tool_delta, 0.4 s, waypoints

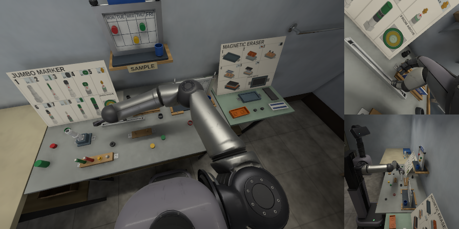R -254 541 315, 0 100 0, -19 0 98, 25, tips 13 21 104, 20 58 105, 6 58 105, -8 34 55. Base. Head -12 59. Camera 1408, 0 86 52, 100 0 0

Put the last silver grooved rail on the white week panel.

R519500526500500500501t500500500i500500500m500500500r500500500 B500500500
